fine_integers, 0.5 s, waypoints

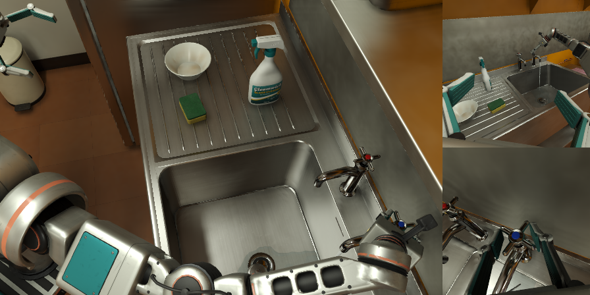R 520 -950 1073, 73 -14 -67, -19 -98 0, 52. L 402 -31 1250, 32 -94 -15, -92 -26 -29, 144. Camera 38 -775 1915, 44 28 -85, 53 -85 0
51975,-94994,107345,27858,-2688,12390,5248,40154,-3059,125030,14403,-14031,15444,14400

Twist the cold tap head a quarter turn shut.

51954,-95126,107345,27098,-4639,12042,2505,40136,-3021,125037,14400,-14029,15446,14400
